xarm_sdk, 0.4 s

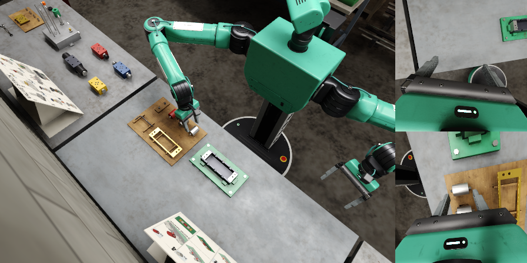R 460 -182 57, 0 29 -96, 100 0 0, 57. L 359 439 196, 49 -15 -86, -31 -95 -1, 110. Base. Camera 917 257 1084, -38 -33 -86, -69 72 2
right.set_servo_cartesian([459.9, -182.1, 57.0, 179.9, -17.0, 89.8])
right.set_gripper_position(440)
left.set_servo_cartesian([358.6, 438.6, 195.8, -179.6, -30.7, -18.2])
left.set_gripper_position(850)
base.move(0.0, 0.0, 0.0)

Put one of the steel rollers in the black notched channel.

right.set_servo_cartesian([459.2, -174.4, 37.1, 179.5, -16.7, 90.0])
left.set_servo_cartesian([358.9, 438.8, 195.6, -179.7, -30.7, -18.1])
